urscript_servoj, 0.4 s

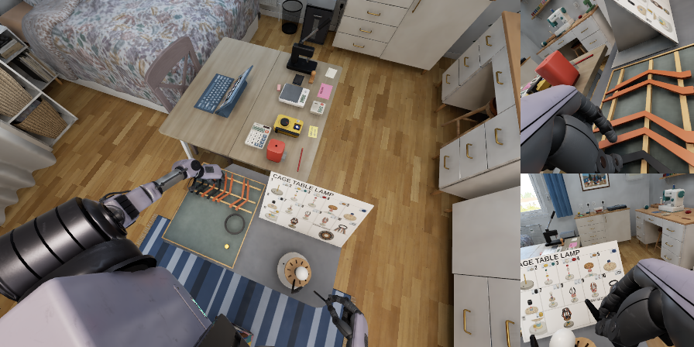R joints -48 29 136 47 -33 22, 259 -207 301, 6 69 -72, 100 -6 2, 0, tips 15 41 124, 21 55 125, 5 55 125, -12 43 56, -28 41 50. L joints -15 33 73 81 -38 -71, 308 442 57, 4 -4 -100, -86 52 -5, 5, tips 15 -32 124, 22 -61 125, 5 -43 74, -11 -40 66, -27 -38 59. Torso joints 639. Base. Head 44 67. Camera 202 40 1008, 28 27 -92, 69 -72 0
servoj([-0.8353, 0.5027, 2.3688, 0.8193, -0.5783, 0.3917]) # right
rq_move(255) # right
set_thumb([0.015, 0.041, 0.124]) # right
set_index([0.021, 0.055, 0.125]) # right
set_middle([0.005, 0.055, 0.125]) # right
set_ring([-0.012, 0.043, 0.056]) # right
set_little([-0.028, 0.041, 0.050]) # right
servoj([-0.2555, 0.5748, 1.2726, 1.4137, -0.6708, -1.2432]) # left
rq_move(241) # left
set_thumb([0.015, -0.032, 0.124]) # left
set_index([0.022, -0.061, 0.125]) # left
set_middle([0.005, -0.043, 0.074]) # left
set_ring([-0.011, -0.040, 0.066]) # left
set_little([-0.027, -0.038, 0.059]) # left
set_torso([0.639])
set_base([0.000, 0.000, 0.0000])
set_head([0.7680, 1.1719])

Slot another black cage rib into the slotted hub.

servoj([-0.7929, 0.2970, 2.3753, 0.8053, -0.7034, 0.2411]) # right
set_thumb([0.019, 0.068, 0.112]) # right
set_index([0.020, 0.040, 0.118]) # right
set_middle([0.005, 0.040, 0.117]) # right
servoj([-0.2088, 0.5485, 1.1656, 1.4670, -0.6770, -1.3520]) # left
set_thumb([0.016, -0.032, 0.125]) # left
set_index([0.022, -0.061, 0.126]) # left
set_middle([0.005, -0.043, 0.075]) # left
set_ring([-0.011, -0.040, 0.067]) # left
set_base([0.000, 0.000, -0.0004])
